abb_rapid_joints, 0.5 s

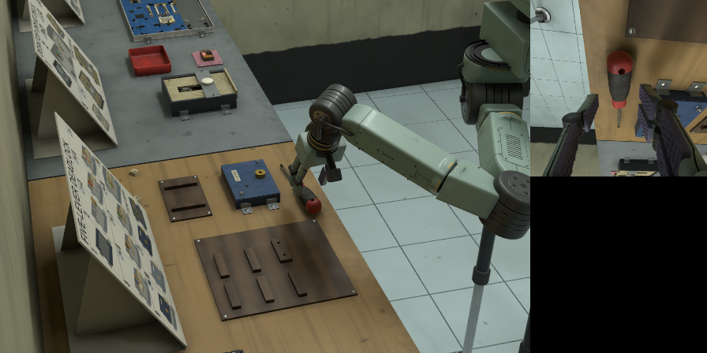R joints -79 85 72 122 70 87 -145, 621 36 59, 7 -42 -91, 99 17 0, 50. Torso joints 577. Base. Camera 982 1520 1063, -15 -82 -55, -98 18 -1
MoveAbsJ [-78.7,85.2,72.5,121.6,69.8,87.3,-144.6], vmax, fine, tool0;
g_MoveTo 49.8;
Set_torso [576.7];
Set_base [0.0,0.0,0.0];

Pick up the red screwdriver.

MoveAbsJ [-79.6,83.3,75.9,122.7,72.9,85.5,-143.7], vmax, fine, tool0;
g_MoveTo 45.8;
